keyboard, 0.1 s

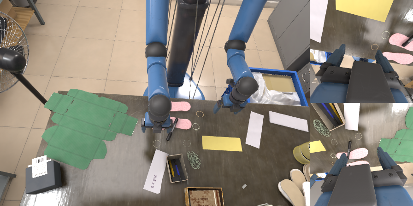R 41 772 285, 0 100 0, -100 0 2, 94. L 391 828 409, 0 100 0, -100 0 2, 94. Base. Camera 973, 4 88 47, 100 -5 0

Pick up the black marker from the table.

B 4 10 0.2
